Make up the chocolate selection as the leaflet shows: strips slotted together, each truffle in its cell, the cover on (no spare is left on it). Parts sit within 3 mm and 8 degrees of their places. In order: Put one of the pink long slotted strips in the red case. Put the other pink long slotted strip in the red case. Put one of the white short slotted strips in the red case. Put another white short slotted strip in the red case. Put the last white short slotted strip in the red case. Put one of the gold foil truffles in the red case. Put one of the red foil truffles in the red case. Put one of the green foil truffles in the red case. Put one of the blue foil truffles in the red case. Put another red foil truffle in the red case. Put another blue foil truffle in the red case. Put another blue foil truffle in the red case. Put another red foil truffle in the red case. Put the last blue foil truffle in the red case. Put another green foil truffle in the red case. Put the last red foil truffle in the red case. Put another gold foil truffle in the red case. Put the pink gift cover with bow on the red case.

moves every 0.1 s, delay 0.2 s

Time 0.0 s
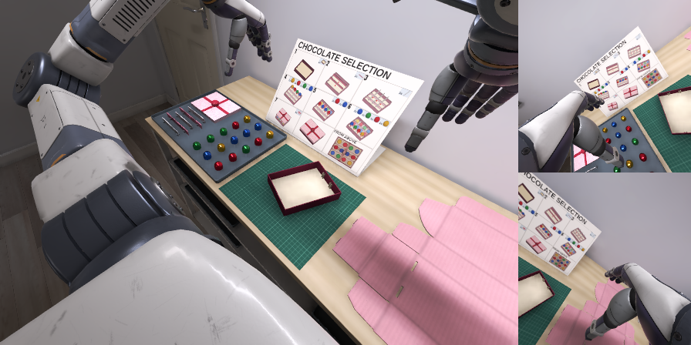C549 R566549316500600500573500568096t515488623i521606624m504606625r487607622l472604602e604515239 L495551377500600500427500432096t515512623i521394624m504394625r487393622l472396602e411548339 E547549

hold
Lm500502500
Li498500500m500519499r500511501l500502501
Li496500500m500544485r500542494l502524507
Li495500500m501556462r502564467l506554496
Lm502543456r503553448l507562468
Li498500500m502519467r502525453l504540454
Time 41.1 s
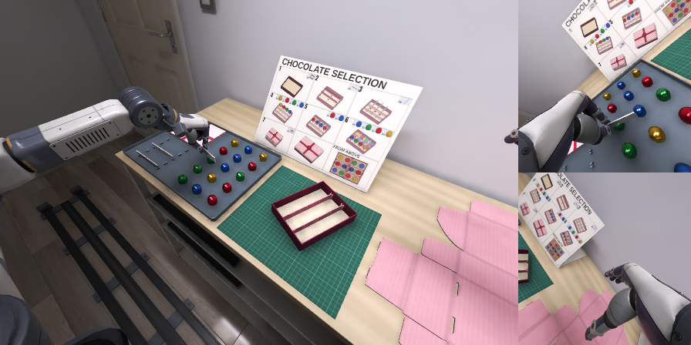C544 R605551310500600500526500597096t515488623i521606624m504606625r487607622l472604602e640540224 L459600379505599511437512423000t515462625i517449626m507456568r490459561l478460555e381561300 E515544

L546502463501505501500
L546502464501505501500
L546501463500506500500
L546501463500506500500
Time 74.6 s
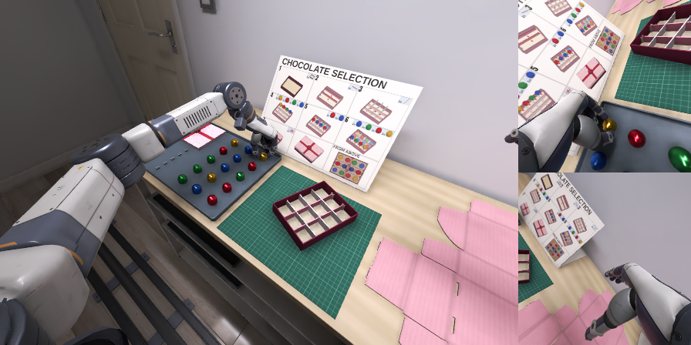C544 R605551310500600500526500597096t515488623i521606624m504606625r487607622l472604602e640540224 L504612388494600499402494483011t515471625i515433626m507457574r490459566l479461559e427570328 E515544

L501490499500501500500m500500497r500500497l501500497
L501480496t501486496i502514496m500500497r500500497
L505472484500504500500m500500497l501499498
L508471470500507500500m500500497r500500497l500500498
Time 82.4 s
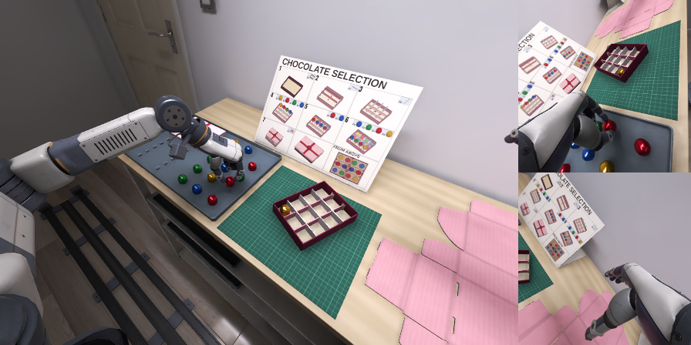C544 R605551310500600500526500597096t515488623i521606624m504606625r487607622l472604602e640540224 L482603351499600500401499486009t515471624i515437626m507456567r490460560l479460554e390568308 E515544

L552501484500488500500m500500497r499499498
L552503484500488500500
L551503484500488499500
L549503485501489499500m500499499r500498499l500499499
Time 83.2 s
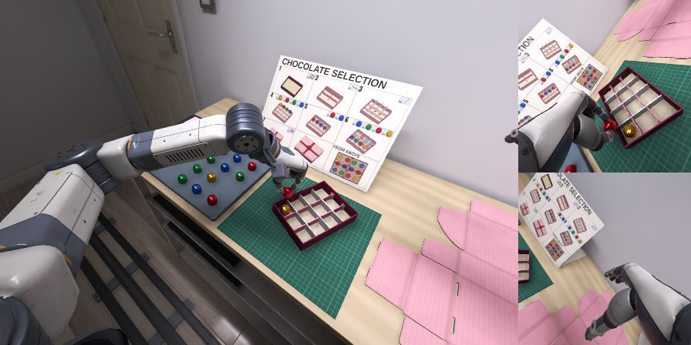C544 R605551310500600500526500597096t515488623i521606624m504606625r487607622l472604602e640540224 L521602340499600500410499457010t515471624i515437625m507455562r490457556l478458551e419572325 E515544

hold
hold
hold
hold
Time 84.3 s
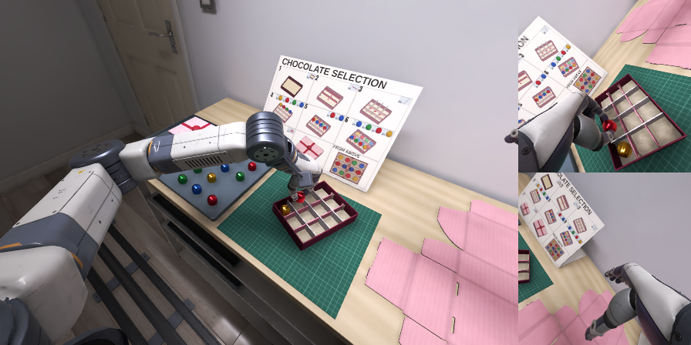C544 R605551310500600500526500597096t515488623i521606624m504606625r487607622l472604602e640540224 L527605338499600499412499452010t515471624i515436626m507455562r490457556l478458551e425573327 E515544

L500509500i501505499r500501503e498501499
L500506500t500495499i500504499m500501503r500501503l500501502
L500502500t500496499i500503499
Lt500499500i500502500m500500499r500500499l500500499
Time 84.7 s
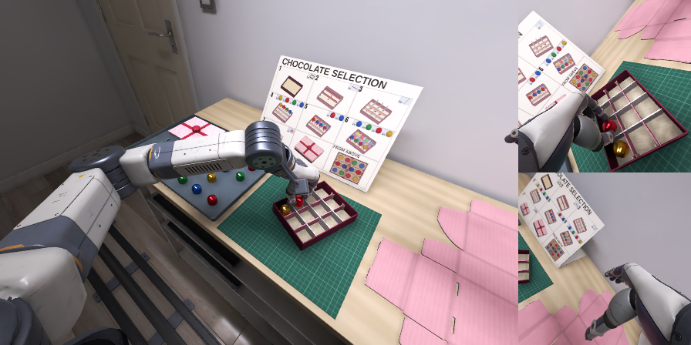C544 R605551310500600500526500597096t515488623i521606624m504606625r487607622l472604602e640540224 L527609338500600499412499453011t515472624i515436625m507455565r490458558l479459552e424576326 E515544

Lt500501500i500499500
Lt500504500i500497500
hold
hold
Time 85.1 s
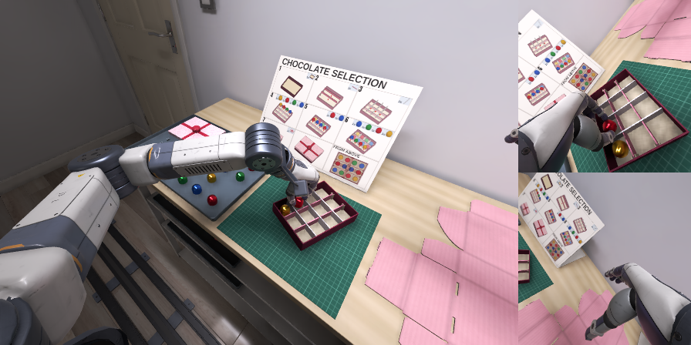C544 R605551310500600500526500597096t515488623i521606624m504606625r487607622l472604602e640540224 L527610338500600499412499453012t515473625i515435626m507456565r490458558l478459552e424575326 E515544

L500498500t500501500m500500502r500500501l500500501
L498489502t500499500r500500503l500500503
L493480505t500501500i500498500m500503505r500501504l500501503
L480478513m499501506l501503504
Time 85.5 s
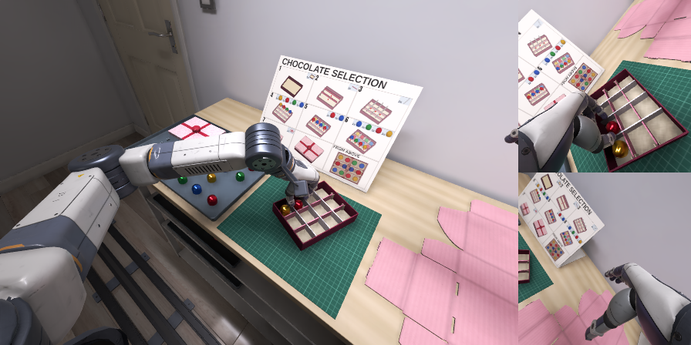C544 R605551310500600500526500597096t515488623i521606624m504606625r487607622l472604602e640540224 L527610338500600499412499453017t515476624i515432626m507456565r490458558l478459552e424575326 E515544

L467482522l501502503
L456491529m500499504r500500502l501501503
L452499531r500500502
L451504532m500500502l500500502
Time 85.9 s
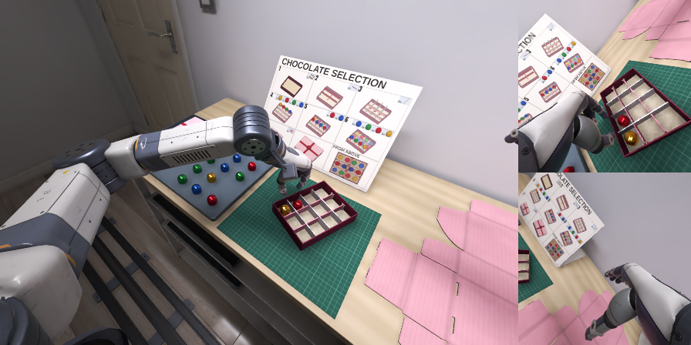C544 R605551310500600500526500597096t515488623i521606624m504606625r487607622l472604602e640540224 L520602343500600500412499453018t515476624i515430626m506457571r490459562l479461556e417571325 E515544

L453506531m500499502r500500502
L455505530r500500502
L458506528l500500501e476494485
L467504522r500501501
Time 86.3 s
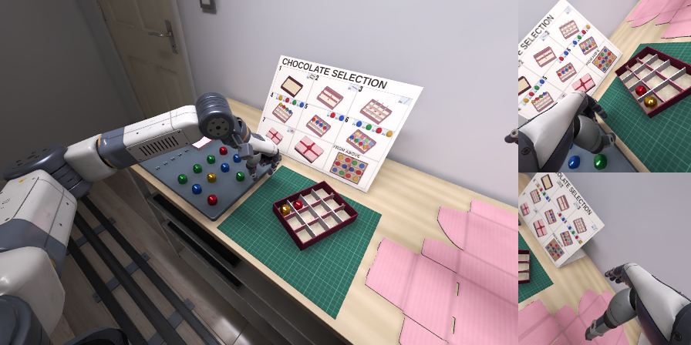C544 R605551310500600500526500597096t515488623i521606624m504606625r487607622l472604602e640540224 L501602355500600499412500453018t515477624i515430626m506457573r490459564l479461559e403570318 E515544

L477503515
L489501507
L496500503
hold
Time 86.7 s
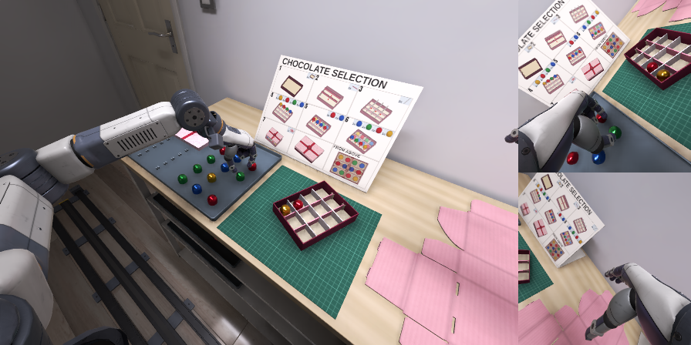C544 R605551310500600500526500597096t515488623i521606624m504606625r487607622l472604602e640540224 L487604364500600499412499453019t515477624i515430626m507456574r490460566l479461560e396568313 E515544

hold
hold
L500506500
L500512500500499501500
L500516499
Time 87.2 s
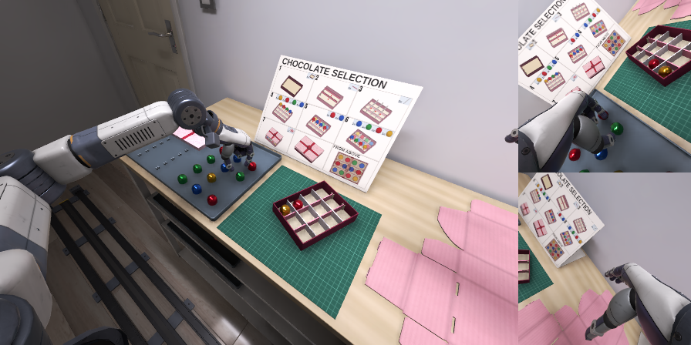C544 R605551310500600500526500597096t515488623i521606624m504606625r487607622l472604602e640540224 L486604365500600499412499453019t515477624i515430626m507456574r490460566l479461560e395568313 E515544

L500515499
L500514500
L500511500
L500507500
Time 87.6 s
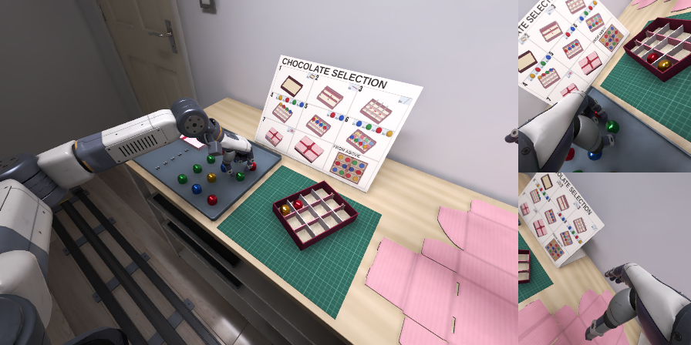C544 R605551310500600500526500597096t515488623i521606624m504606625r487607622l472604602e640540224 L486610365499600499412499452019t515477624i515430626m507456574r490460566l479461560e395570312 E515544

hold
hold
Lt500495500i500506500
hold
Lt500495500i500506500
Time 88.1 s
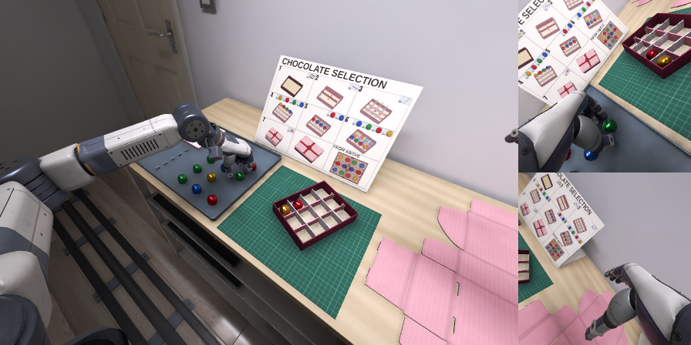C544 R605551310500600500526500597096t515488623i521606624m504606625r487607622l472604602e640540224 L486612365499600499412499452019t515477624i515430626m507456574r490460566l479461560e395571312 E515544

Lt500498500i500504500
Lt500495498i501506498m500500499
Lt501490497i502511496m500500497r500499498l501499498
L500499500t501485496i502514495r500500497
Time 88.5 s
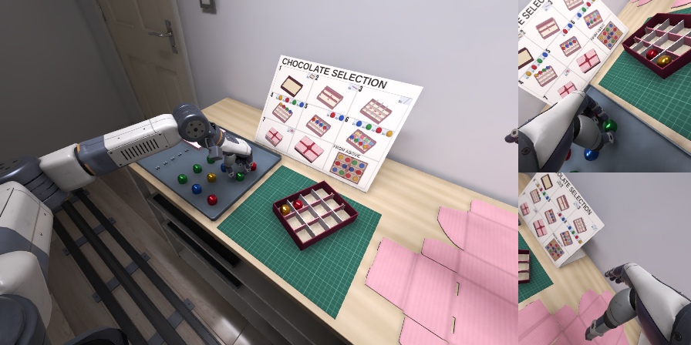C544 R605551310500600500526500597096t515488623i521606624m504606625r487607622l472604602e640540224 L486612365499600499412499452013t515473625i515435626m507456574r490460566l479461560e395571312 E515544

L501490500m500500497l501499497
L504480498m500500497r500500497l501500497
L514473494m500500497r500500497
L527473488m500500497l500500498
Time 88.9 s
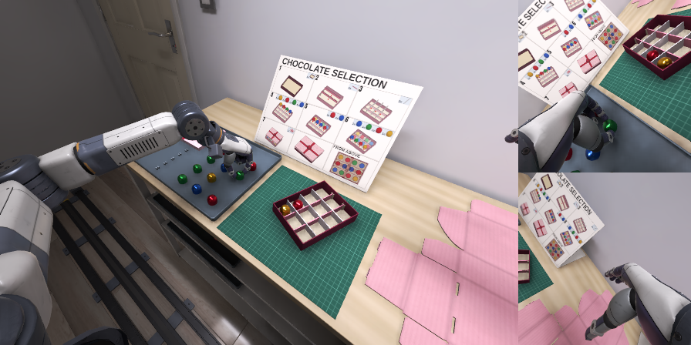C544 R605551310500600500526500597096t515488623i521606624m504606625r487607622l472604602e640540224 L486610365499600499412499452010t515472624i515437625m507456571r490460563l479460557e395571312 E515544

L540480483m500500497r500500497l500500498
L547489480e530498520
L551498478m500500497r500499497l500500498e534500520
L551501478
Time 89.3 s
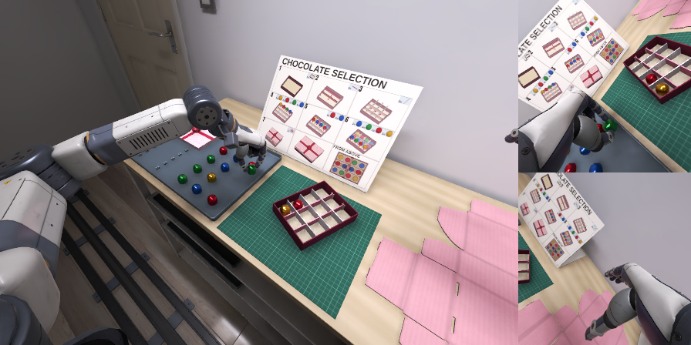C544 R605551310500600500526500597096t515488623i521606624m504606625r487607622l472604602e640540224 L498601360499600499412499452010t515472624i515437625m507456567r491460560l479460554e401569317 E515544

L552503477m500500497l500499498
L552503478r499499499
L549503479
L544503481m500499499r499499499l500499499
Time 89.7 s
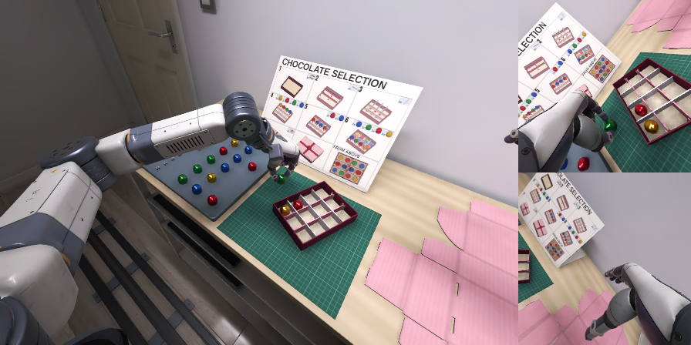C544 R605552310500600500526500597096t515488623i521606624m504606625r487607622l472604602e640540224 L519602351499600499412498452010t515472624i515437625m507456564r491459557l479460552e416570325 E515544

L534503485
L522502490
L511501495r500498499
hold
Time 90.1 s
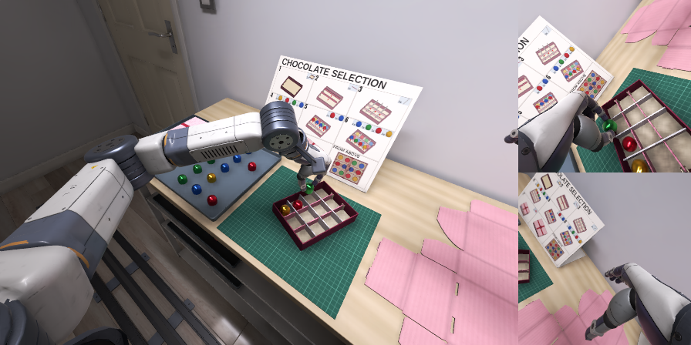C544 R605552310500600500526500597096t515488623i521606624m504606625r487607622l472604602e640540224 L534603344498600499412498452011t515472624i515437625m507455563r490458556l478459551e432571329 E515544

hold
hold
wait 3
L500506500t501490497i501509498
L499512500t501492498i501507499
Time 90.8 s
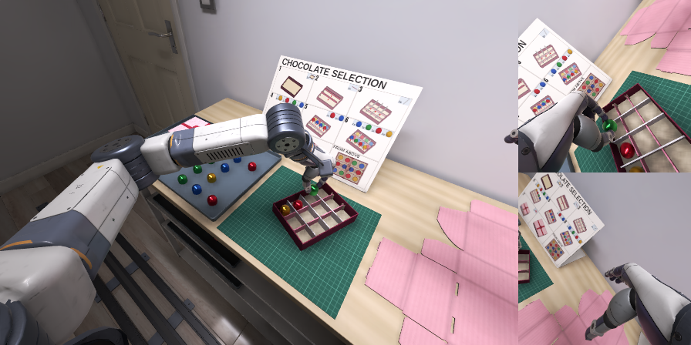C544 R605552310500600500526500597096t515488623i521606624m504606625r487607622l472604602e640540224 L536603343499600499412499452011t515472624i515437625m507455563r490457556l478459551e434572330 E515544

L499514501t501494499i501505499
L500512501501500499500t500496499m499501501r500501501l500500501e497503499
L500510501t500497499i501505498m499501502r500501502l500500502
L500508500i500504499m500501503r500501503l501501502
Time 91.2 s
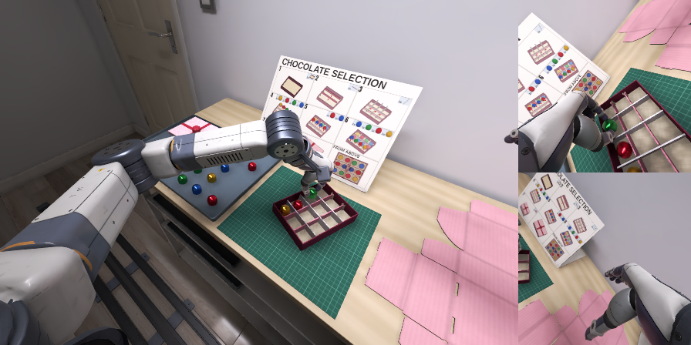C544 R605551310500600500526500597096t515488623i521606624m504606625r487607622l472604602e640540224 L536607343499600500412499452011t515472624i515436626m507455563r490457556l478459551e434574329 E515544

L500505500t500497499i500503499m500500503r500501503l501501502
Lt500497500i500502500m500500502
Lt500499500i500501500m500500499r500500499l500499500
Lt500501500i500499500l500499499
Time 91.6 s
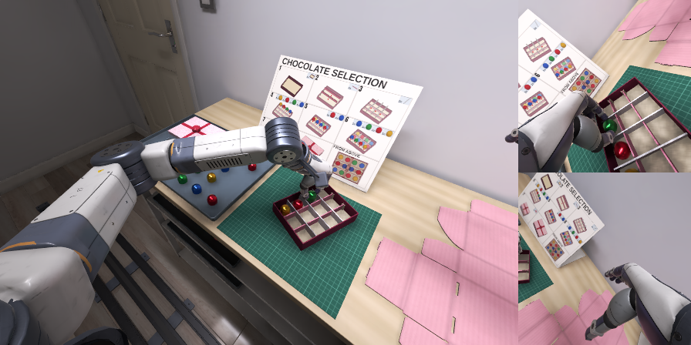C544 R605551310500600500526500597096t515488623i521606624m504606625r487607622l472604602e640540224 L536609343500600500412500452012t515473624i515436625m507456566r490458559l479460553e433574329 E515544

Lt500502500i500499500
Lt500502500l500500499
Li500499500
L499498500i500498500m500499503r500500502l500502502
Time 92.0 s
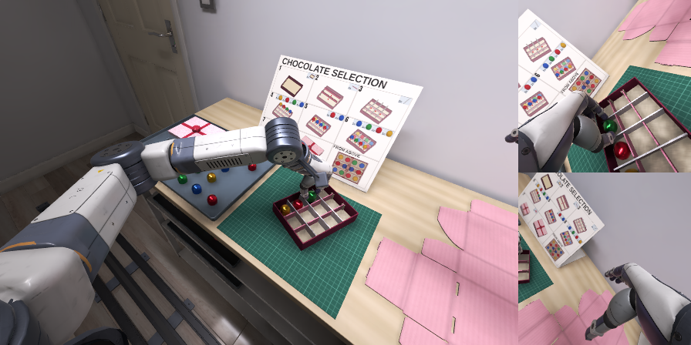C544 R605551310500600500526500597096t515488623i521606624m504606625r487607622l472604602e640540224 L536610343500600500412500452014t515474624i515434625m507456565r490458558l478459553e433574329 E515544

L497490500500501500500m500500504l500501504
L492480501500502500500t500502500i500497500r500502506l500501503
L478477503500504500500r500501505
L462480504500507499500i500498500m500502504r500501505l501500502
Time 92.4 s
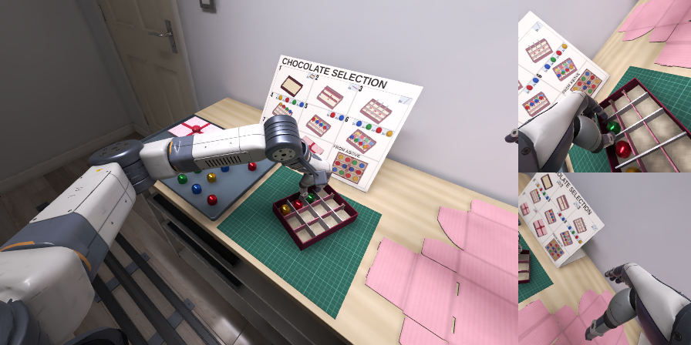C544 R605551310500600500526500597096t515488623i521606624m504606625r487607622l472604602e640540224 L536607343500600500412500453016t515475624i515432626m507456568r490458560l478460555e433574329 E515544

L449489505500510498500m500501504r500500502l500500503
L444496506499511498500m500501504r500500502l501500502
L444501506499511498500l500500502
L444503506500511498500m500499502
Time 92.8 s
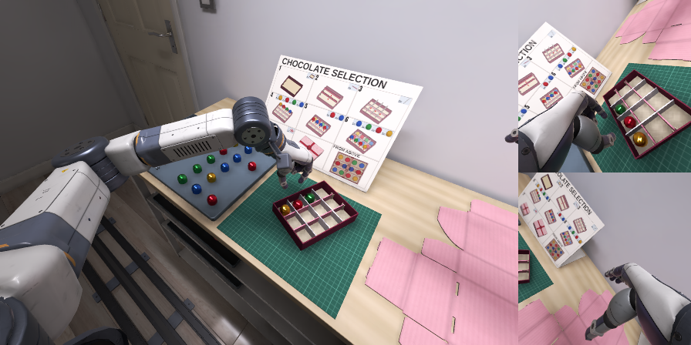C544 R605551310500600500526500597096t515488623i521606624m504606625r487607622l472604602e640540224 L520601345501600500407501462018t515477624i515430626m507458572r490460565l478460558e420571326 E515544

L444504506500511498500
L443504506500511498500l501501501e455491469
L443504506500511498500e461491469
L443503507500511498500e466491470
